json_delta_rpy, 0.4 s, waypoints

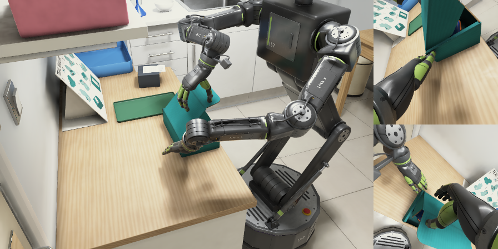R 479 36 1001, -15 1 -99, 98 -14 -15, 71, tips 14 3 124, 21 89 125, 4 90 125, -13 90 122, -28 92 108. L 573 142 835, -2 11 -99, -10 99 11, 28, tips 56 -104 74, 26 -141 100, 4 -153 102, -17 -145 97, -40 -123 85. Base. Camera 919 864 1589, -35 -73 -59, -89 45 -3

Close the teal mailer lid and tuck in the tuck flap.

{"right": {"position": {"x": -13.5, "y": 1.5, "z": -42.0}, "rotation": {"roll": -1.1, "pitch": -5.1, "yaw": 0.1}, "grip": 0.60, "thumb": {"thumb_x": 1.0, "thumb_y": 2.0, "thumb_z": 0.5}, "index": {"index_x": 0.1, "index_y": -0.2, "index_z": 0.0}, "middle": {"middle_x": 0.0, "middle_y": -0.3, "middle_z": 0.0}, "ring": {"ring_x": -0.1, "ring_y": -0.1, "ring_z": 0.1}, "little": {"little_x": 0.0, "little_y": 0.7, "little_z": -0.1}}, "left": {"position": {"x": -0.1, "y": -0.3, "z": 0.3}, "rotation": {"roll": 0.0, "pitch": -0.1, "yaw": -0.6}, "grip": 0.31, "index": {"index_x": 2.1, "index_y": -4.7, "index_z": -7.8}, "middle": {"middle_x": -0.1, "middle_y": 0.0, "middle_z": 0.0}, "ring": {"ring_x": 0.0, "ring_y": -0.1, "ring_z": -0.1}, "little": {"little_x": -0.1, "little_y": 0.8, "little_z": 0.7}}, "base": {"forward": 0.1, "left": 0.1, "turn_left": 0.0}}
